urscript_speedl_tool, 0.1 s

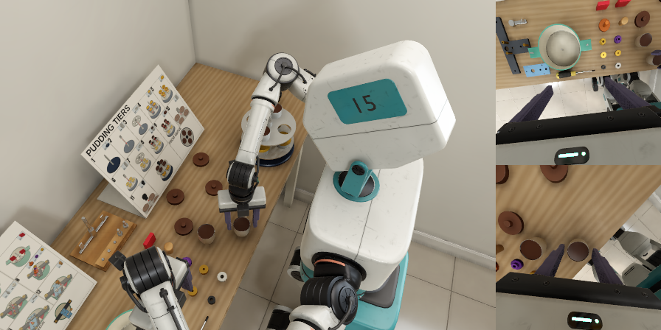R -11 1070 572, 0 100 0, 99 0 12, 68. L -157 862 240, 0 100 0, 38 0 92, 128. Base. Camera 1123, 0 80 60, 100 -1 0

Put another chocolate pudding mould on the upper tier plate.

speedl(in_tool([-0.001, 0.001, 0.029, 0.00, 0.00, 0.00]), a=5) # right
rq_move(120) # right
speedl(in_tool([0.000, 0.000, 0.000, 0.00, 0.00, 0.00]), a=5) # left
rq_move(0) # left
set_base([0.000, 0.000, 0.00])
